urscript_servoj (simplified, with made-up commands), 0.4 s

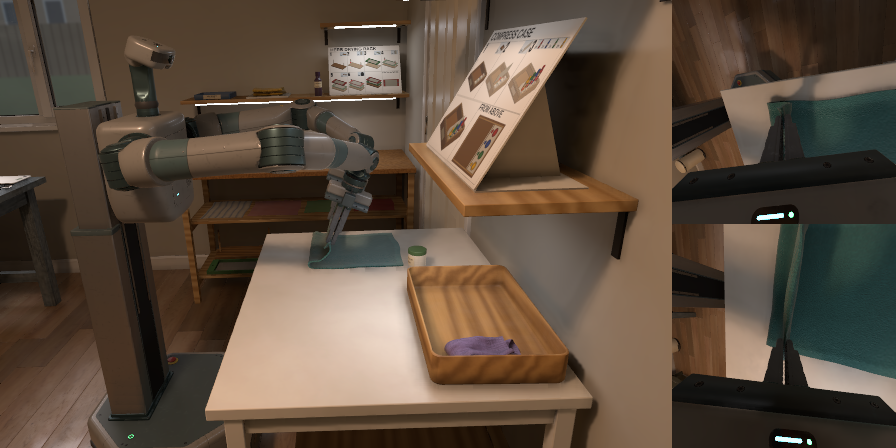R joints 99 21 -109 84 -60 86 -33, 578 -96 81, -38 1 -93, 93 -1 -38, 4. L joints 98 23 -106 84 117 -89 -33, 579 113 81, -38 0 -93, 93 0 -38, 4. Torso joints 634. Base. Camera 613 -1418 594, -1 94 -33, 100 0 -3
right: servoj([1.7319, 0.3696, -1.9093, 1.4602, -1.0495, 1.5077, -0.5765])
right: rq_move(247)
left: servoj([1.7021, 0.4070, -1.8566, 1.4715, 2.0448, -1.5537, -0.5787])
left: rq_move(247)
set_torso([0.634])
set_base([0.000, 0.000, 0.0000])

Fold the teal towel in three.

right: servoj([1.6144, 0.2659, -1.9234, 1.1545, -1.0268, 1.5998, -0.7628])
right: rq_move(211)
left: servoj([1.6001, 0.2976, -1.8890, 1.1705, 2.0709, -1.6272, -0.7683])
left: rq_move(211)
set_torso([0.635])
set_base([0.000, 0.000, 0.0002])
